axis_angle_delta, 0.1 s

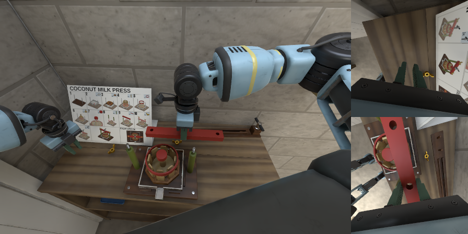R 431 -136 234, 1 0 -100, 94 -35 1, 34. L 563 308 110, 0 1 -100, 73 -68 -1, 18. Base. Head -16 45. Camera 145 -23 618, 68 -19 -71, -27 -96 0

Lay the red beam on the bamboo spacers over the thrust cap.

right position: -1.1 5.7 1.4; rotation: 0.75 0.43 0.51 0.3; gripper: 2.4
left position: -0.1 0.0 -0.1
